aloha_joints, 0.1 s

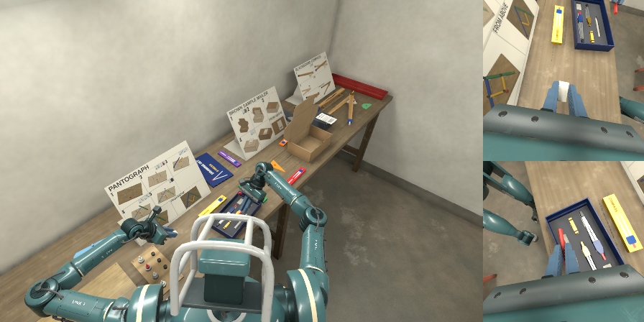R joints 83 23 -76 55 -68 97 -92, 543 -101 96, -32 45 -83, 81 59 1, 8. L joints 78 74 -82 121 -88 49 -9, 454 208 93, 39 -53 -76, -80 -60 1, 19. Torso joints 299. Base. Camera -268 -4 1112, 74 -8 -67, -11 -99 0
[1.370, 1.292, -1.426, 2.106, -1.532, 0.853, -0.158, 0.17, 1.456, 0.395, -1.334, 0.955, -1.183, 1.691, -1.604, 0.07, 0.299, 0.000, 0.000, 0.000]

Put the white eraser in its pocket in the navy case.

[1.370, 1.292, -1.426, 2.106, -1.531, 0.853, -0.158, 0.14, 1.463, 0.287, -1.356, 0.797, -1.208, 1.765, -1.799, 0.07, 0.299, 0.000, 0.000, 0.000]
